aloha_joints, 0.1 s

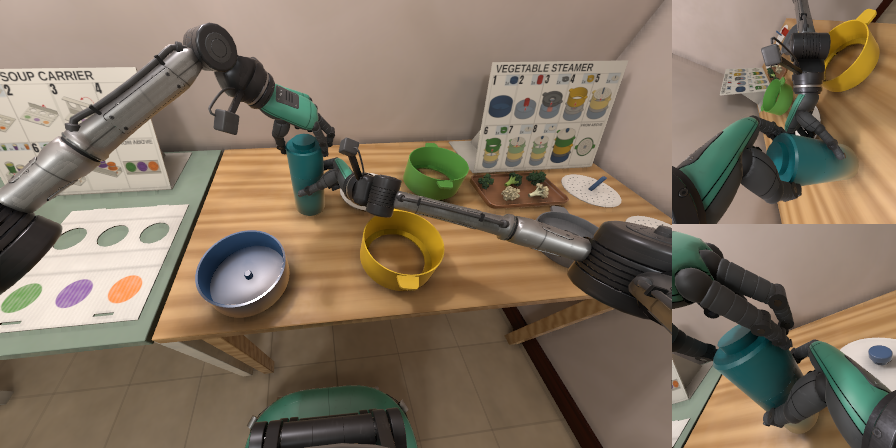R joints 71 41 -79 104 12 -34 133, 610 17 91, 27 83 -48, 95 -31 0, 78, tips 15 -1 125, 23 95 127, 6 89 126, -10 43 56, -22 42 51. L joints 85 30 -60 85 85 -69 -48, 607 24 178, 35 -1 -94, -1 100 -1, 72, tips 13 -6 124, 24 -93 127, 6 -93 125, -10 -43 56, -22 -42 51. Torso joints 187. Base. Head -5 39. Camera 167 -7 448, 64 -6 -77, -8 -100 2
[1.487, 0.522, -1.044, 1.481, 1.491, -1.213, -0.841, 0.75, 0.013, -0.006, 0.124, 0.024, -0.093, 0.127, 0.006, -0.093, 0.125, -0.010, -0.043, 0.056, -0.022, -0.042, 0.051, 1.243, 0.721, -1.378, 1.812, 0.214, -0.601, 2.313, 0.81, 0.015, -0.001, 0.125, 0.023, 0.095, 0.127, 0.006, 0.089, 0.126, -0.010, 0.043, 0.056, -0.022, 0.042, 0.051, 0.187, 0.000, 0.000, 0.000, -0.081, 0.680]

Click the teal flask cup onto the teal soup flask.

[1.494, 0.517, -1.038, 1.470, 1.499, -1.227, -0.846, 0.60, 0.018, -0.049, 0.115, 0.022, -0.078, 0.128, 0.006, -0.068, 0.121, -0.010, -0.044, 0.056, -0.022, -0.042, 0.050, 1.246, 0.722, -1.379, 1.813, 0.218, -0.602, 2.311, 0.66, 0.016, 0.016, 0.126, 0.024, 0.093, 0.128, 0.006, 0.078, 0.124, -0.010, 0.043, 0.056, -0.022, 0.042, 0.051, 0.187, 0.000, 0.000, 0.000, -0.080, 0.680]
